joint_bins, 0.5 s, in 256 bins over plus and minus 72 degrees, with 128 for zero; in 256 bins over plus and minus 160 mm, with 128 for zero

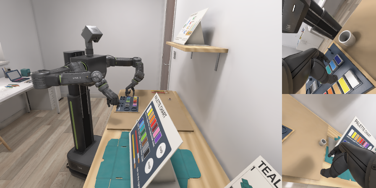R joints 117 86 -115 125 68 -62 44, 461 -340 139, 0 0 -100, 100 2 0, 27, tips 12 12 105, 13 66 106, 5 37 62, -9 34 56, -18 33 50. L joints 89 41 -101 109 119 -69 -104, 390 76 49, 18 -19 -97, 93 36 10, 27, tips 13 -12 104, 12 -66 105, 5 -37 61, -9 -34 53, -18 -33 49. Torso joints 692. Base. Camera 921 -1113 563, -32 88 -36, 94 35 3

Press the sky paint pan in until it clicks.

129 128 127 128 128 128 128 84 128 128 128 128 128 128 128 128 128 128 128 128 128 128 128 139 116 110 121 133 133 129 85 128 128 128 128 128 128 128 128 128 128 128 129 128 128 129 127 128 128 128
